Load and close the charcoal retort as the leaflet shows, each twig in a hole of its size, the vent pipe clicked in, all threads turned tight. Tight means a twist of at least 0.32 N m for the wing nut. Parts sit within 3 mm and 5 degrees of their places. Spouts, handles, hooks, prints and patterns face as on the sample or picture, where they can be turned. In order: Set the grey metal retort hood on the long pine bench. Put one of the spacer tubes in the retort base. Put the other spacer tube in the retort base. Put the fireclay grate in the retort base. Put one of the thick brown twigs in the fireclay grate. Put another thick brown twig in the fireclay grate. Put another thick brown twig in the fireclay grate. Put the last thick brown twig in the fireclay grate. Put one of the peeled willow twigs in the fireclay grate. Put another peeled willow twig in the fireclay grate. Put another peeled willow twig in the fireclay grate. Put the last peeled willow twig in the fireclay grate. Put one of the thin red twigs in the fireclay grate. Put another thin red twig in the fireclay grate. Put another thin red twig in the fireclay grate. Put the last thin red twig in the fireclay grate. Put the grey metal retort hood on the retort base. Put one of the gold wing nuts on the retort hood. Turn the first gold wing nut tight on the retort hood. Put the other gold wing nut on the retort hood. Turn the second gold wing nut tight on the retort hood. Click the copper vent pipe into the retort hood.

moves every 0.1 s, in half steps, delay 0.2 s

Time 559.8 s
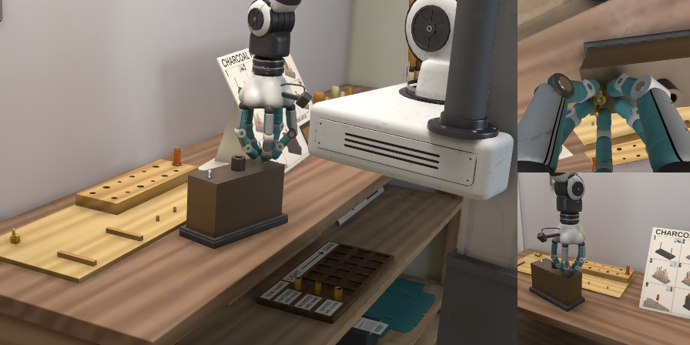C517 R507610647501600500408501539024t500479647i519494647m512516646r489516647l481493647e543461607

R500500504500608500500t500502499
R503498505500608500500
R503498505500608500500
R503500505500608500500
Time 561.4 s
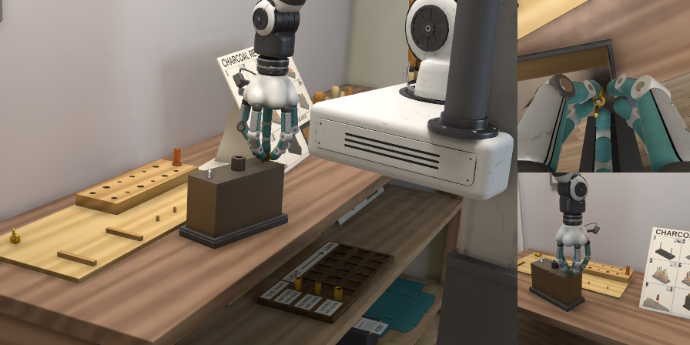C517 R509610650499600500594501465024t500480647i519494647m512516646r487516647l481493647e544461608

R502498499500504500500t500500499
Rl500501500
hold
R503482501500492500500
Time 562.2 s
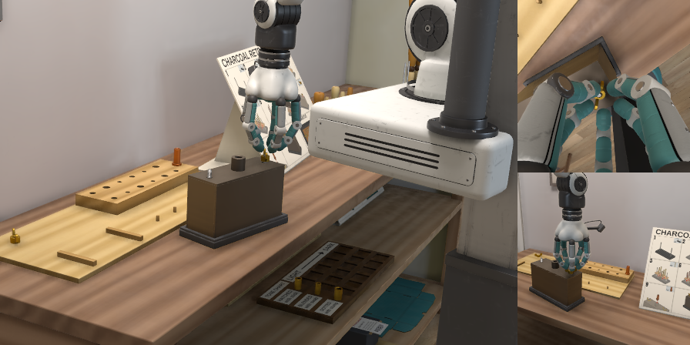C517 R509606649500600500585501448024t500480646i519494647m512516646r488516646l481494647e546460605

R496500502500414500500
R498500501500402500500r500500501
R499498498500398500500
R499498498500396500500
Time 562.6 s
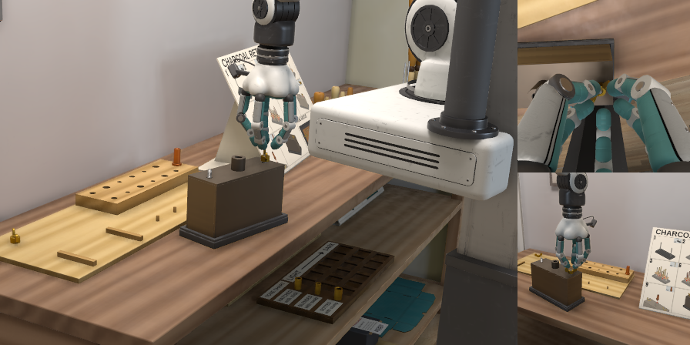C517 R508605650500600500600500497024t500480647i519494647m512516646r488516646l481494647e547459605

R499498498500394500500
R499500498500392500500
R501498497500392500500
R501498497500394500500
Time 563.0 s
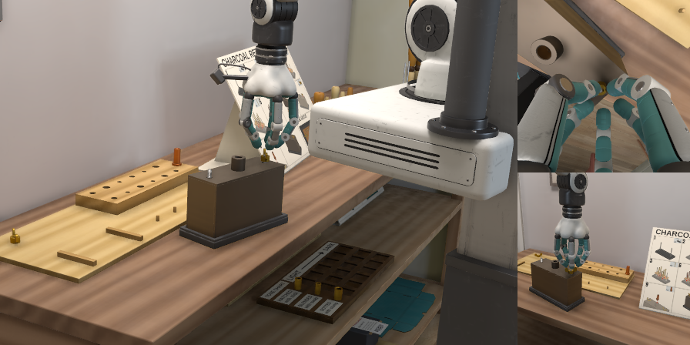C517 R507605649500600500573500569024t500480647i519494647m512516646r488516647l481494647e546459605

R503498496498394501500
R503500496498392501500
R502498499500392500500
R502498499500392500500
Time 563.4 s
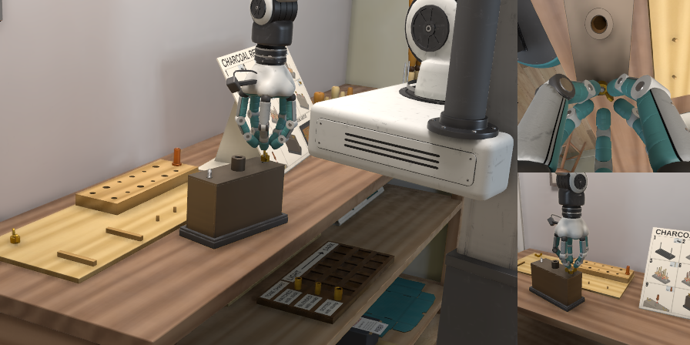C517 R507605649500600499501501600024t500480647i519494647m512516646r488516647l481494647e546459604

R502498499500392500500
R504500498500392500500
R504498498500392500500
R503498501500392500500
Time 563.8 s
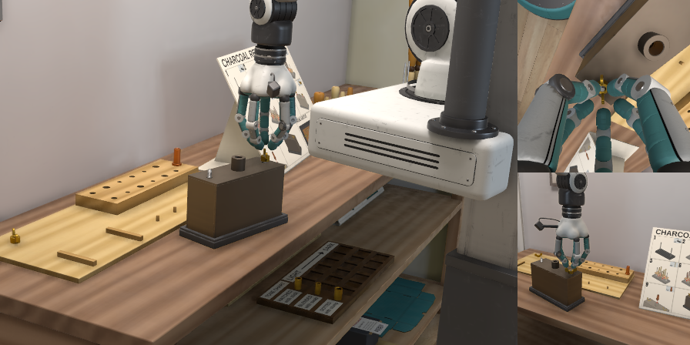C517 R507605649500600500428500569024t500480647i519494647m512516646r488516647l481494647e546459605

R501498502500394500500
R500498500500394500500
R501498497500392500500
R501498497500392500500
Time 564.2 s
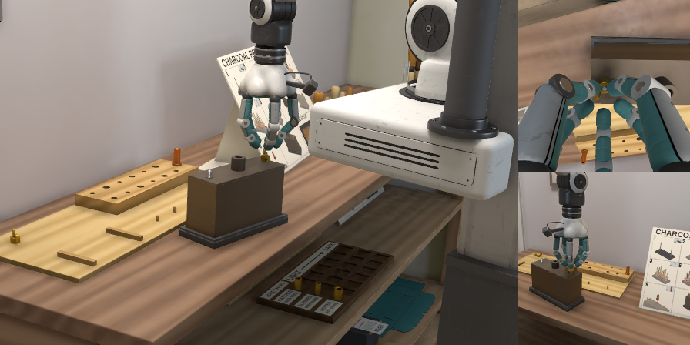C517 R507605649501600500400501496024t500480647i519494647m512516646r488516647l481494647e546459605

R499498498500392500500
R499500498500392500500
R501500497500392500500
R503498496501394502500
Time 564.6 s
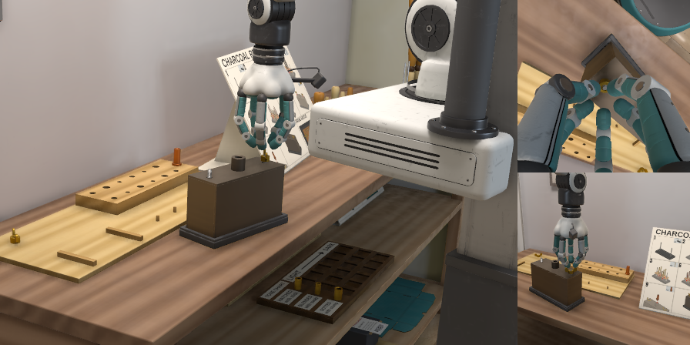C517 R507605649501600500434501425024t500480647i519494647m512516646r488516647l481494647e546459604

R502498495501394502500
R502498495500396500500
R503498496500414500500
R502498499500452500500
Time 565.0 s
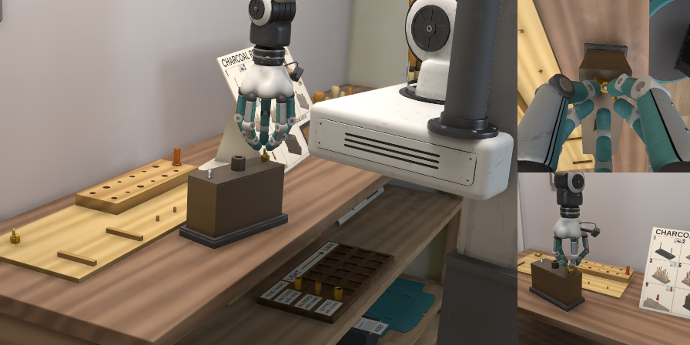C517 R507605648500600501508501400024t500480647i519494647m512516646r488516647l481494647e546459604

hold
hold
hold
R504516498
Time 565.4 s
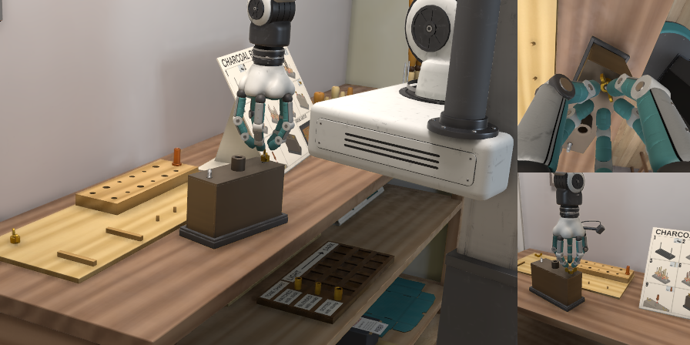C517 R506605647500600500538500408024t500480647i519494647m512516646r488516647l481494647e546459604

R504530498500502500500
R503526501500508500500
R501510502500520500500
R503502501500554500500
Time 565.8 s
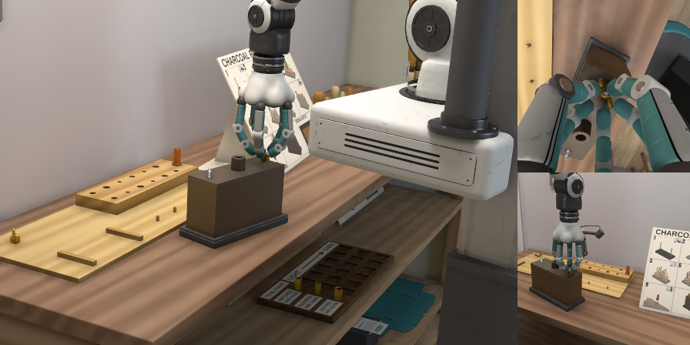C517 R507609647500600500537500407024t500480647i519494647m512516646r488516647l481494647e544461606

R501498502501588502500
R500498504501602502500
R503498505500606500500
R503500505500606500500t500500499
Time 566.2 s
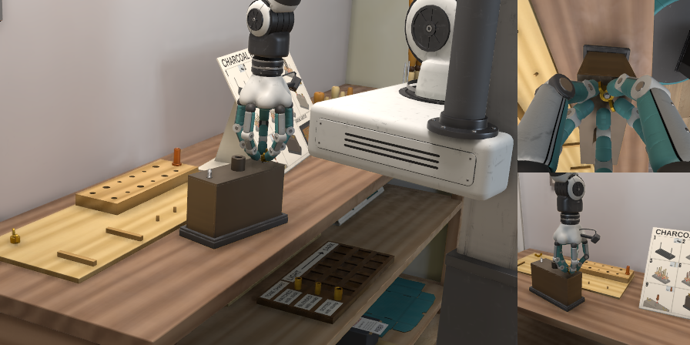C517 R506610648500600501490501401024t500480647i519493647m512516647r488516647l481494647e543461607

R504500505500606500500
R504498505500606500500m499501500
R506498504500606500500t500501500
R506498504500606500500
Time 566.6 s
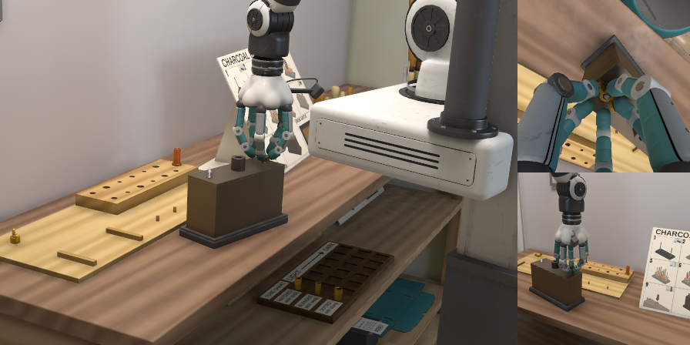C517 R507610649501600500422501438024t500480646i519493647m512516647r488516647l481494647e543462607

R507498501501606502500m498500500
R507498501501606502500
R507498501500606500500
R506500499500606500500
